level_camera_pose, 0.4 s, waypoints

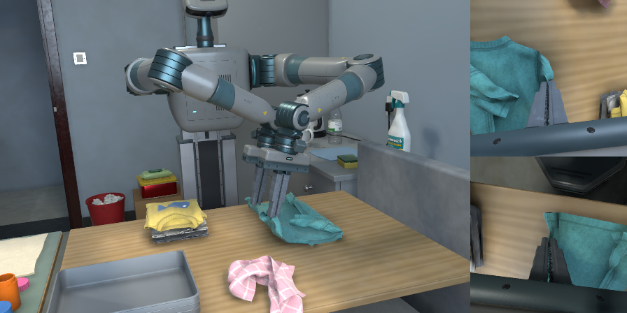R 40 440 1272, -24 97 -7, 93 25 27, 4. L 80 410 1088, -23 97 -8, -91 -24 -34, 3. Base. Camera 478, -1 23 97, 100 5 0
R510610568476597493593525527004 L520603522477597492409476466003 B500500500

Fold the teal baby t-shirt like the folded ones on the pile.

R514610569463592489589538526000 L528602525464593489411462475007
